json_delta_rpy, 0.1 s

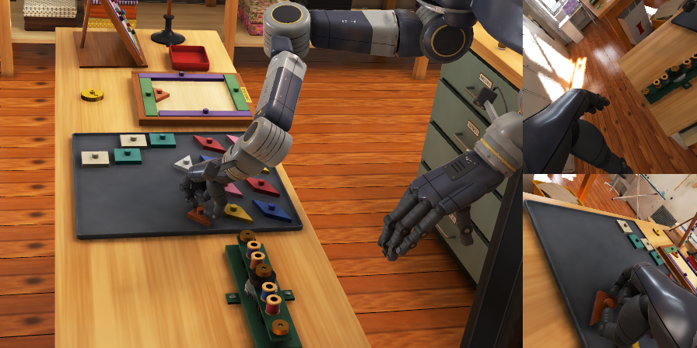R 551 -108 13, 4 -5 -100, 57 -82 6, 10, tips 17 29 106, 18 64 108, 7 44 74, -10 40 66, -21 39 60. L 335 348 251, 0 0 -100, -100 0 0, 96, tips 15 12 123, 21 -106 124, 4 -106 125, -13 -107 122, -28 -104 102. Base. Camera 812 1149 827, -25 -84 -49, -97 23 10

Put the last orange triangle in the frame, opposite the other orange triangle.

{"right": {"position": {"x": 0.1, "y": 0.4, "z": -0.8}, "grip": 0.11}}
